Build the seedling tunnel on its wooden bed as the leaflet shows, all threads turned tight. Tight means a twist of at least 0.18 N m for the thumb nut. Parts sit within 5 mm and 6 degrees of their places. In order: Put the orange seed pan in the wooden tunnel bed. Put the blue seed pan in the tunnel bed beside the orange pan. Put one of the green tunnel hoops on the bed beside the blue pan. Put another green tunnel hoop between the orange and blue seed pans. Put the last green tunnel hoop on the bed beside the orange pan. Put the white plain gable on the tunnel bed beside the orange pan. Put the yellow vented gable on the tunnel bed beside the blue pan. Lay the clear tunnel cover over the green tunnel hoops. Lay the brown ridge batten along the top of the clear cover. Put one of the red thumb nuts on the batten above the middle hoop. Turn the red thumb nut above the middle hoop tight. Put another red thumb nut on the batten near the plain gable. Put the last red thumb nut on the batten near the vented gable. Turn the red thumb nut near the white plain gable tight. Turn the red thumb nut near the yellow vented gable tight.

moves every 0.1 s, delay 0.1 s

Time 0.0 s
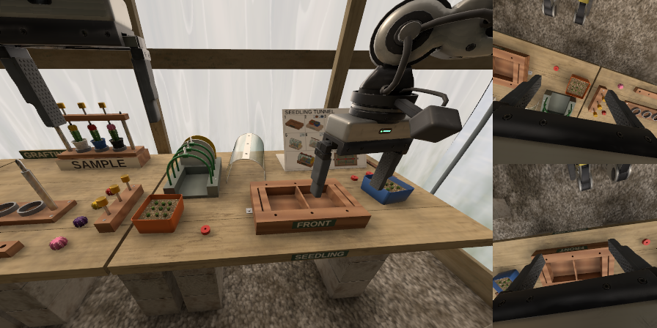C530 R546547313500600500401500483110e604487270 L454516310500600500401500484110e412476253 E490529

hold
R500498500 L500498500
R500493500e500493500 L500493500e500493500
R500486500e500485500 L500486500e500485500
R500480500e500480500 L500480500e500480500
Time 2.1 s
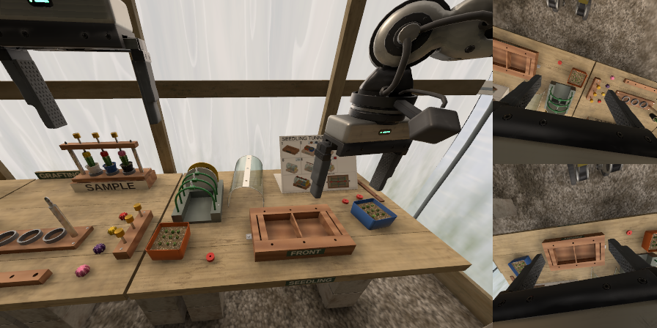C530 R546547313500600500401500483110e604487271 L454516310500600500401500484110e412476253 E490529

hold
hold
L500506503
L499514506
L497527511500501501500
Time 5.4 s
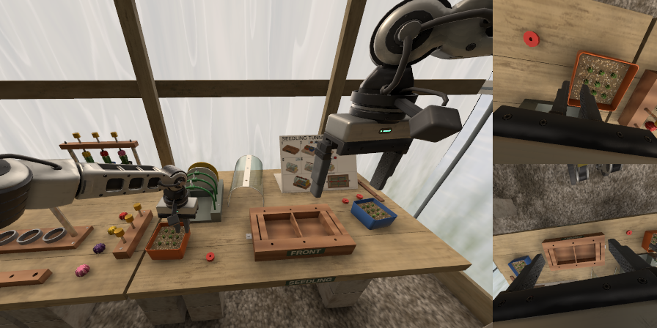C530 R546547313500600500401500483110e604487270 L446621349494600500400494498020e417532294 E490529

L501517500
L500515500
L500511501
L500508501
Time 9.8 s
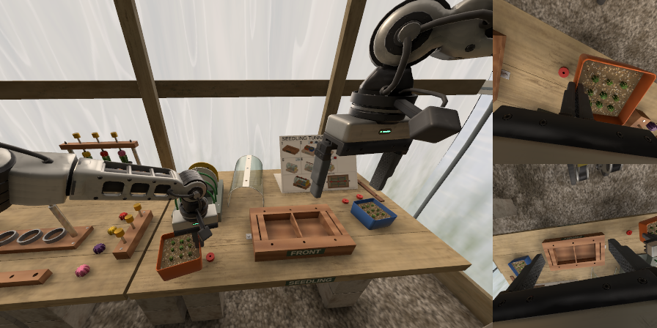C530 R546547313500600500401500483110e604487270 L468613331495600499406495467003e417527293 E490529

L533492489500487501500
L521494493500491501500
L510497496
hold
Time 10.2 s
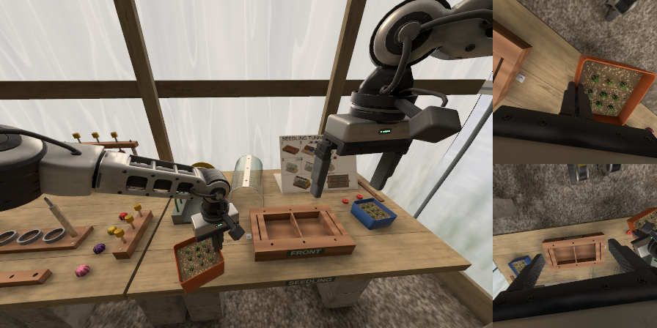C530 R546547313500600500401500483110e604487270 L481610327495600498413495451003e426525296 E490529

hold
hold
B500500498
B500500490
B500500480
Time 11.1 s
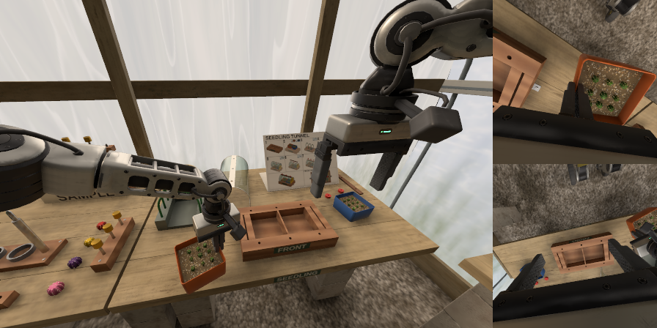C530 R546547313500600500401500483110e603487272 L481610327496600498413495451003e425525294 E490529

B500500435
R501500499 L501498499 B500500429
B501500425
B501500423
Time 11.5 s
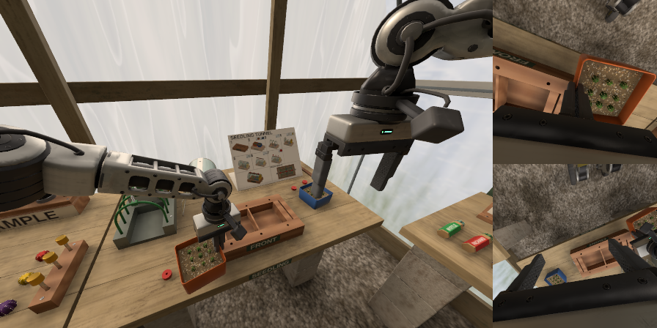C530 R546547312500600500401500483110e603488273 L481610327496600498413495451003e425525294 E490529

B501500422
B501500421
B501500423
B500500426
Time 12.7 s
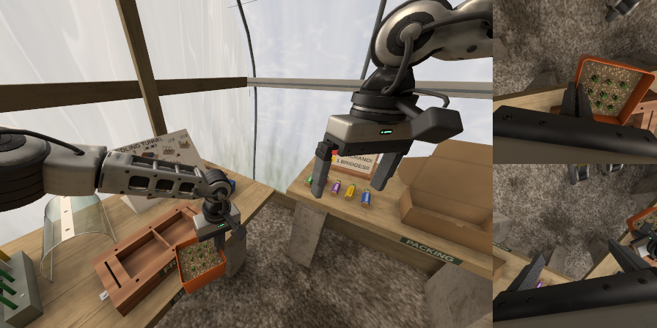C530 R546547313500600500401500483110e604488271 L481610327495600498413495451003e426525296 E490529

R499499500 L498499499 B505500506
L498498499 B513500522
B523500538
R498501503 L499500502499499501500 B532501551
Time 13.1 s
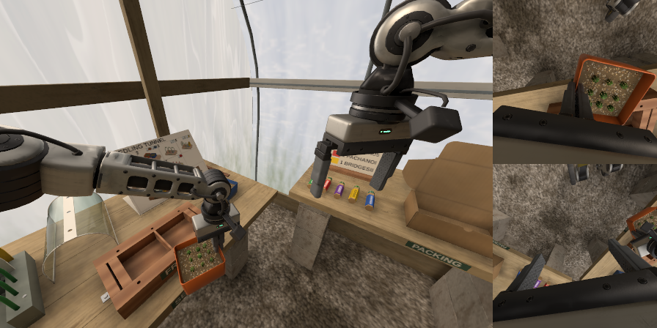C530 R546547313500600500401500483110e605487268 L481610327495600498413495451003e428525296 E490529

L499500501 B538502561
B542503567
B543503569
B541503567
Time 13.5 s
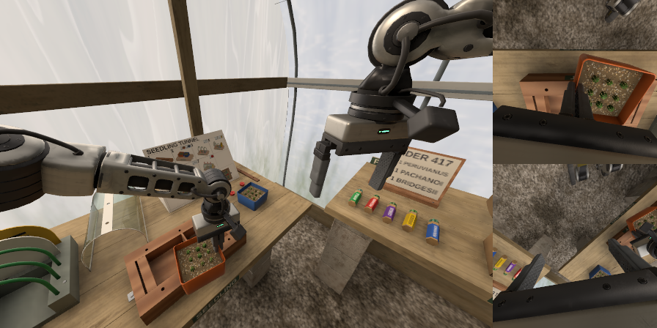C530 R545547313500600500401500483110e605487266 L481610327495600498413495450003e429525295 E490529

B537502561
B531502551
B522501537
B513500522
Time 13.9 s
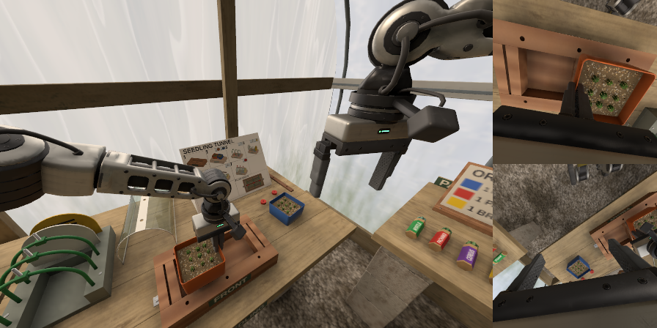C530 R545547313500600499401500483110e605487268 L481611327495600497413495450003e428525295 E490529

hold
R502500498 L502497499
R502500498
hold
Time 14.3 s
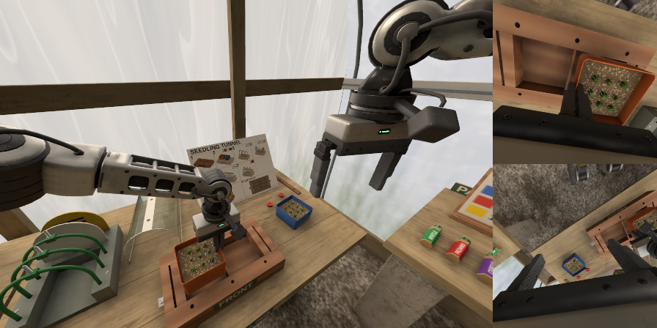C530 R546547313500600500401500483110e604487271 L481610327495600498413495450003e427525296 E490529

hold
hold
hold
L500501502
L499503503
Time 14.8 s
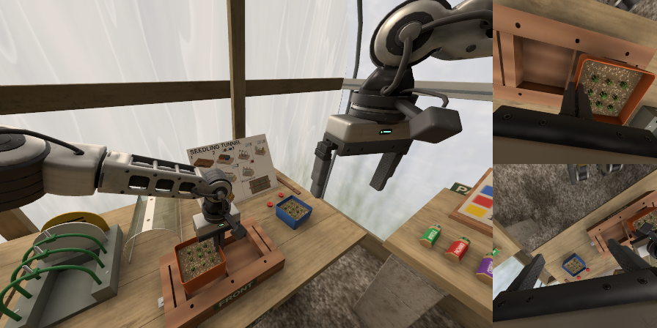C530 R546547313500600500401500483110e604487270 L481610327495600498413495450003e427525296 E490529

L499502502
hold
hold
hold
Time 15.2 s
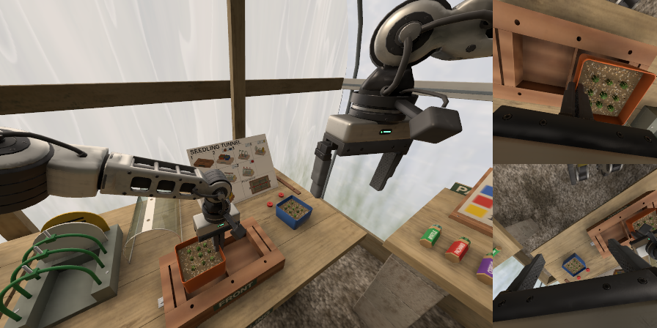C530 R546547313500600500401500483110e604487270 L481611328495600498413495450003e427526296 E490529

L500499500
hold
L499503500
L499507500499500500500
L499508500
L499507500
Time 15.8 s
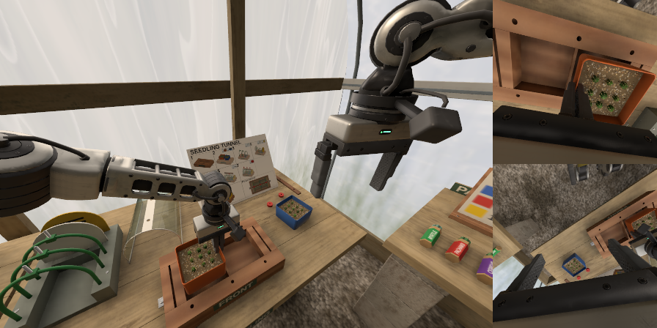C530 R546547313500600500401500483110e604487270 L481614328496600497413495450003e427527296 E490529

L500508500
L500511500
L500514500
L500516499
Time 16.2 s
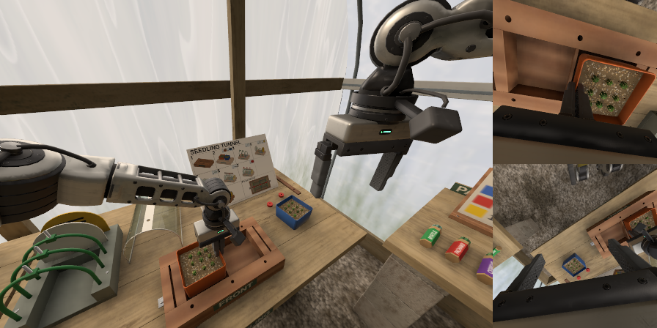C530 R546547313500600500401500483110e604487270 L480619329496600497413495450003e428530297 E490529

L500515499
L500512500
L500505500
hold
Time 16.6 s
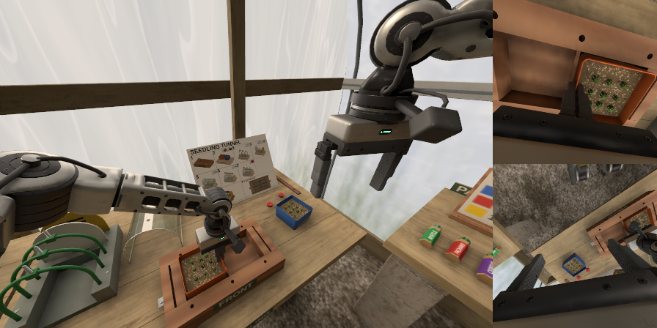C530 R546547313500600500401500483110e604487270 L481625329495600497413494450003e429534298 E490529

hold
hold
L500501499499501500511
hold
hold
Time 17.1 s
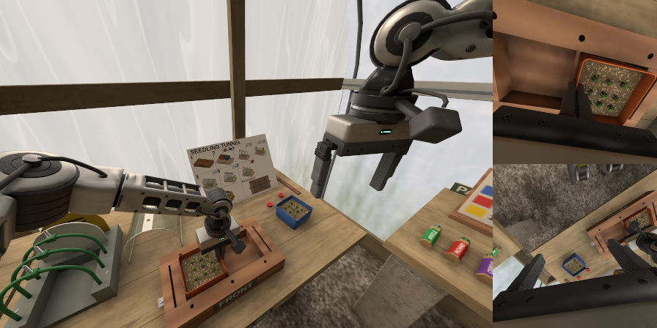C530 R546547313500600500401500483110e604487271 L481625328495600497413494451013e429534298 E490529

hold
R503501498500502500500 L500497500
R507504495500505500500 L500491500
R514508490500509500500 L499483500
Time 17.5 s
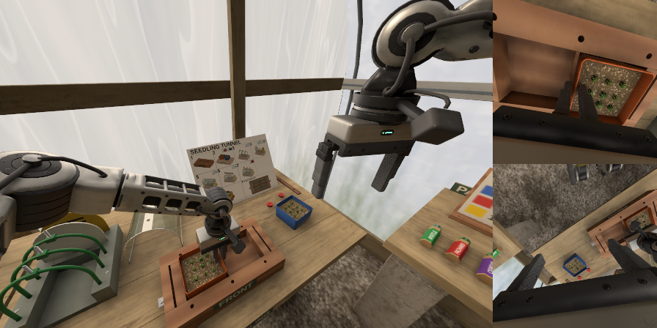C530 R547547312500600500401500485110e605488270 L481624328495600497413494451014e429534298 E490529

R522511486500514500500 L498479500
R527513484500517500500 L492477498
R528515484500519500500 L483478495500500499500
R526515486500519500460 L472477493
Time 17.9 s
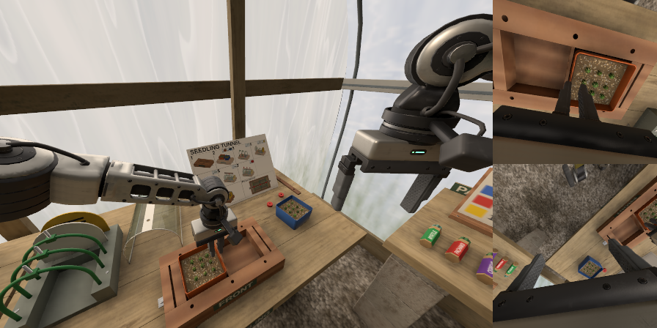C530 R556553306500600500400500507110e613494264 L478615328495600497413494451014e426529296 E490529

R524515488500519499460 L463476490e465477482
R523515491500519499460 L458475488
R523515492499519500460 L457475488501499500500
R521515494499518500460 L456476488
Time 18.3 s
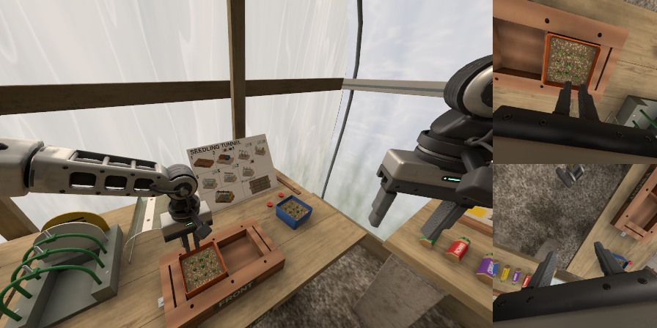C530 R567559301500600500406500535051e622508257 L462604323497600498413496451014e412520289 E490529

R519515497500518499484e511531491 L457476488500500499500
R518514499500518499500e505508483 L457477488
R518514500500518500500e500491477 L456477488
R518515501500519500500 L456477488500500500500
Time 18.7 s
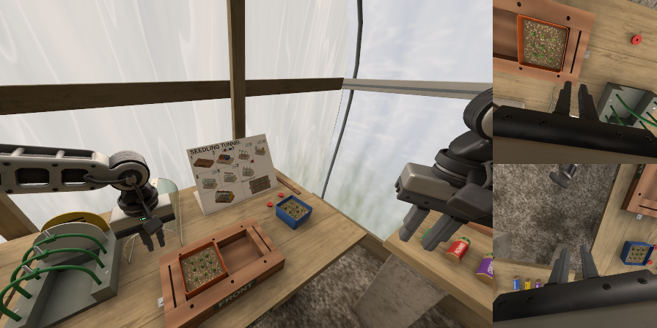C530 R576567300499600500422500562020e627519250 L440592317498600498413497451014e392514271 E490529

R517515504500519499500 L456477488
R515515506500519499500e500497494 L455477488500500500500e476499461
R513515508500518500500 L455478488500500499500e479502462
R512515510500518500500 L455478488e482504463
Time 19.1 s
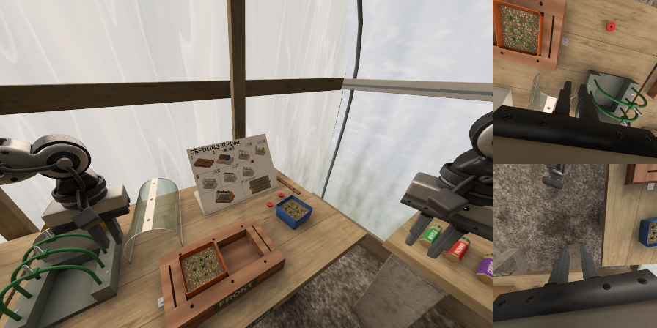C530 R582572302500600500440500580020e627516246 L423584313499600499413499451014e383514258 E490529

R511515512500519500500 L455477488500500500500
R510515514500519500500 L456478488
R509515516500519500500 L458479489500500500500
R508515519500519500500 L465483491
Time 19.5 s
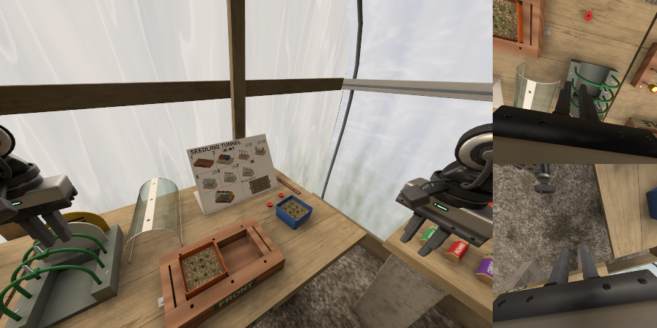C530 R587580309499600500468500595020e627518249 L402573307500600500413500451014e375519240 E490529

R506515521500518500500 L476488494
R505516522500518499500 L487494497
R504516524500519499500 L495497499
R503515526500519500500
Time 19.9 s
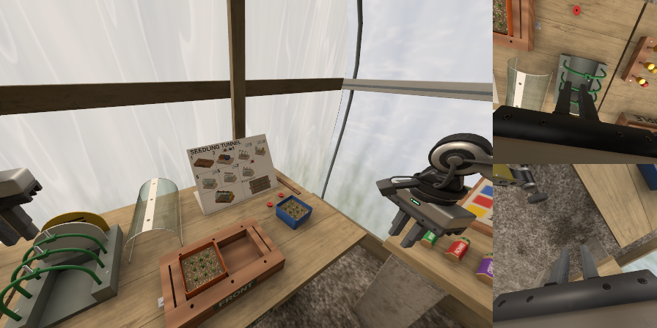C530 R589586317500600499492501600020e628526255 L395570305500600499413500451014e374520236 E490529

R502515528501519500500
R501515530501518500500 L500500501501500500500
R500515532500518500500
R499513529500516499500
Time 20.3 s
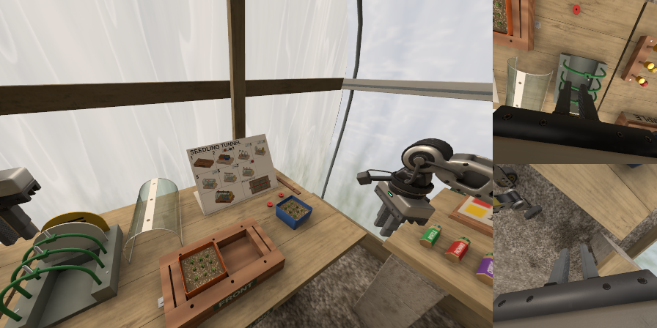C530 R590592330499600500521500598020e626547266 L395569305500600500413500451014e374520236 E490529

R498509522500512499500
R499505513501507499500
R500502505
hold
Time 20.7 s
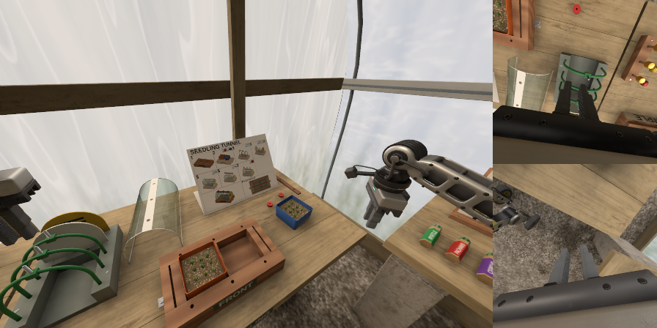C530 R590596338500600500536500593020e620557274 L395569305500600500413500451014e374520236 E490529

hold
R498501502500503500500
R496502504500507501500
R494504507499512501500e495502508
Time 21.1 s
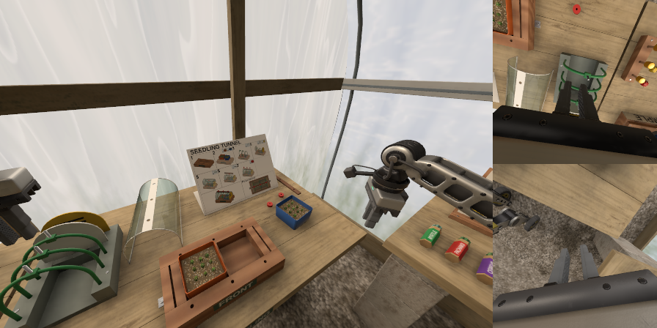C530 R589596338500600500539500592020e620558275 L395569305500600500413500451014e374520236 E490529

R492505510499516500500e494501511
R491505511500518500500 L500501500
R491506511500519500500
R491506511500519500500
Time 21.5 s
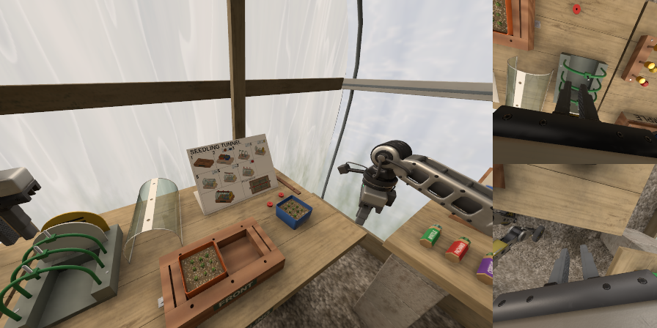C530 R586598342499600499560501580020e617559279 L395569305500600500413500451014e374520236 E490529

R491506511500519500500e492502511
R491506511500518501500e493500510
R491505511500518501500e491503511
R490506511500519500500
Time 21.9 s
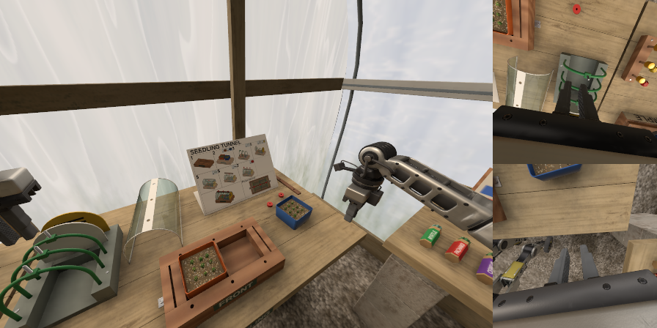C530 R582601347498600499580502560020e613561284 L395570305500600500413500451014e374520236 E490529

R491506511500519500500
R491506511500519501500
R491505511500518501500
R491506511500518500500
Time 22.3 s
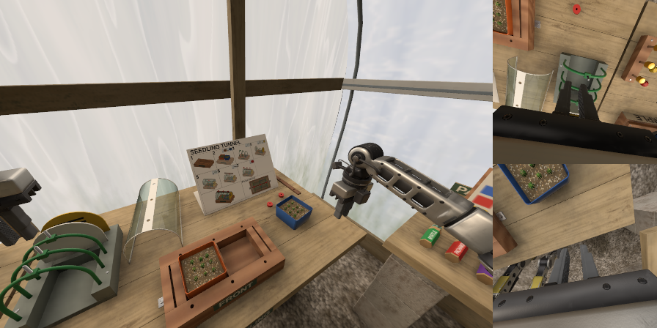C530 R578604352497600499594503535020e609564288 L395570305500600500413500451014e374520236 E490529

R491506512500519500500
R490506512500519500500
R490505511500519501500
R491505511500519501500
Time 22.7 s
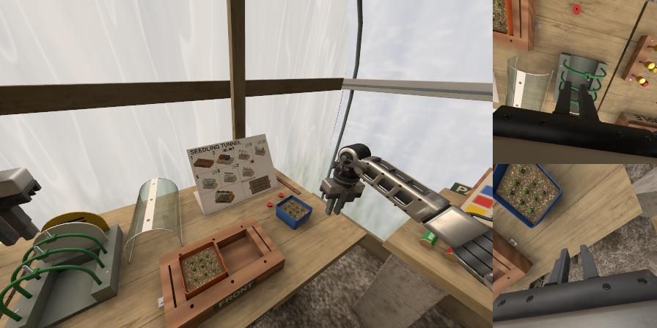C530 R574606357497600500600503507020e603566292 L395569305500600500413500451014e374520236 E490529

R491505512500518500500
R491506512500518500500
R491506511501519501500
R491506511501519501500
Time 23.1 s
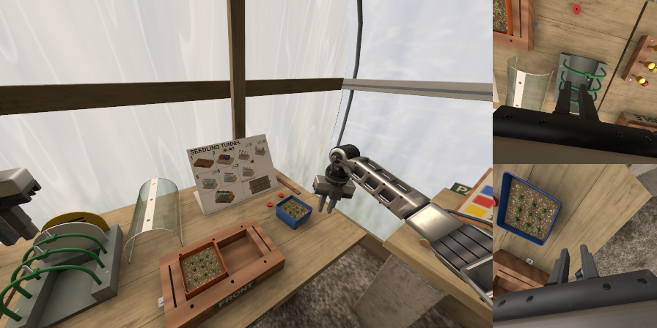C530 R569609363496600501597504475020e597568296 L395570305500600500413500451014e374520236 E490529

R491506511500518500500
R491506511500518500500
R490505511500519500500
R491505512501519500500
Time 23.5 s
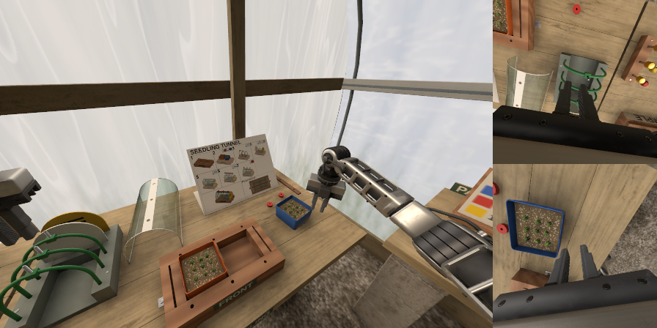C530 R566611367496600502588505452020e593569299 L395570305500600500413500451014e374520236 E490529

R491506512501519500500
R491506511500518501500
R491505510500517501500
R494504508501514500500
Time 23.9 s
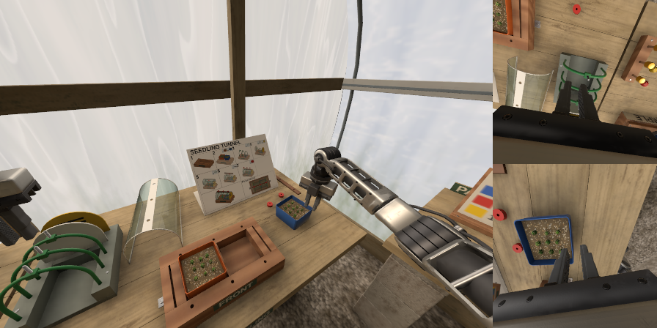C530 R562614372496600503571505430020e587570302 L395569305500600500413500451014e374520236 E490529

R496503505501509500500
R498501503500504500500
hold
hold
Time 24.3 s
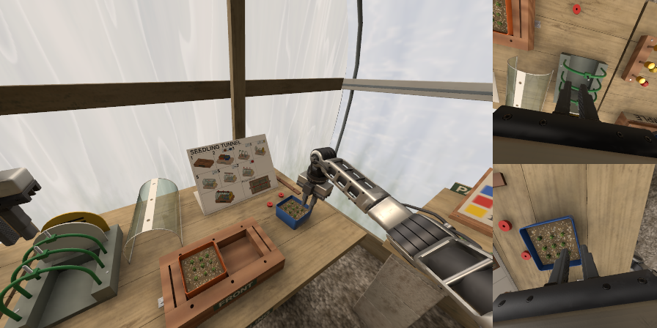C530 R560615374496600504562506422020e584570304 L395569305500600500413500451014e374520236 E490529

hold
R500506499
R499512498
R499517497
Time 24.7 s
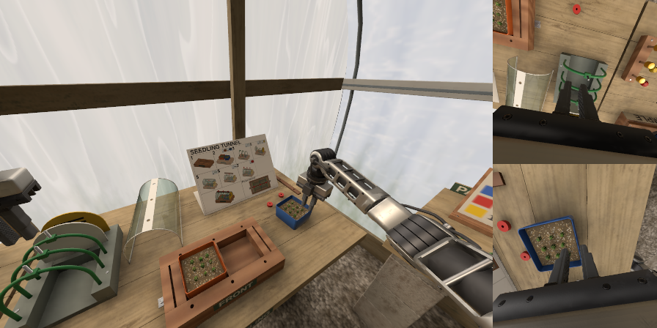C530 R560616374496600504562506422020e584570304 L395570305500600500413500451014e374520236 E490529

R499519498
R499520499
R499518499e496509496
R500515499
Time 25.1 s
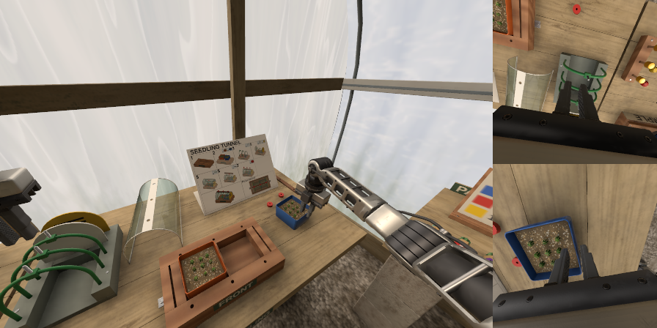C530 R560624373496600504562505422020e583573302 L395569305500600500413500451014e374520236 E490529

R500511500501501500500
R500507501
R500503500
hold
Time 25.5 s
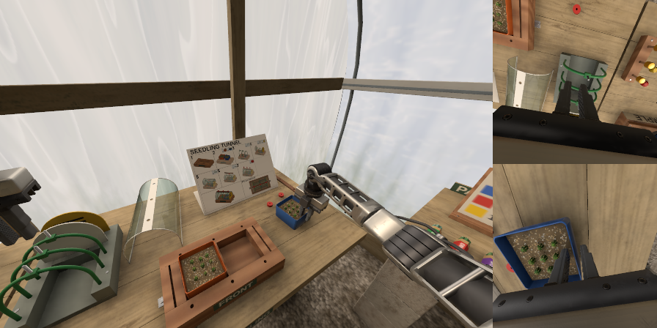C530 R559628373496600505561506421020e582575301 L395569305500600500413500451014e374520236 E490529

R501500500500500500480
R501500500
hold
hold
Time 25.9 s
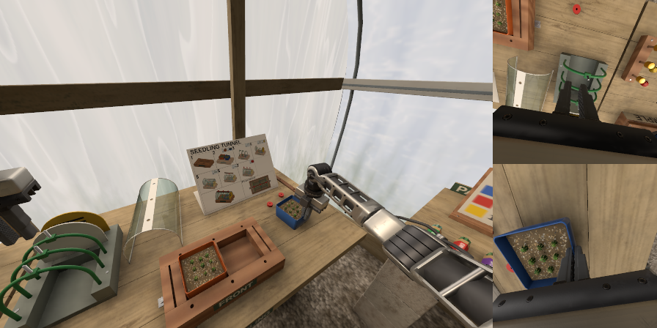C530 R560628373496600505562506421003e582575301 L395569305500600500413500451014e374520236 E490529

hold
R500500500500500500500
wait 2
R500493500
R500485500
R497473500501498500500
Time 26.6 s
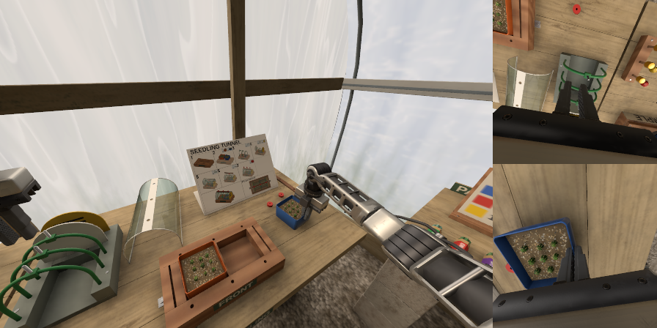C530 R560628373497600504562505421003e582575301 L395569305500600500413500451014e374520236 E490529

R493465497501495501500
R487466494501490501500
R482474491501486501500
R478483489500484500500
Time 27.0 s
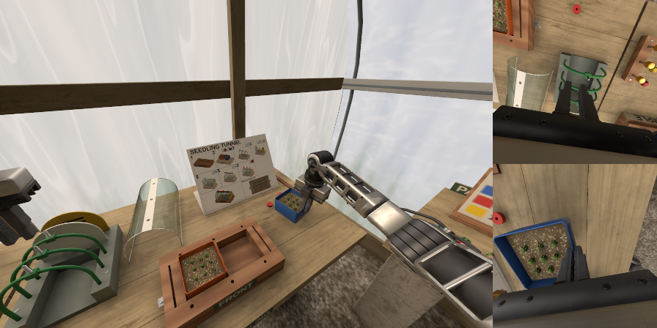C530 R557615371497600504568505427003e584572302 L395569305500600500413500451014e374520236 E490529

R477487488500483500500
R476491487501482501500
R477493487501482501500
R477495487500482501500
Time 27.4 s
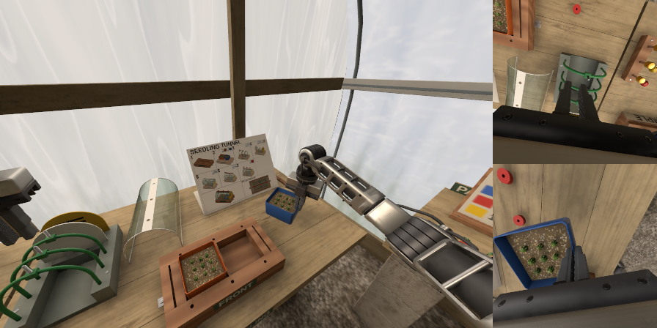C530 R547610366496600503584505446003e583571303 L395569305500600500413500451014e374520236 E490529

R476495488500482501500
R476497487500482501500
R477498487500482500500e497498502
R477498487500483501500e497497503
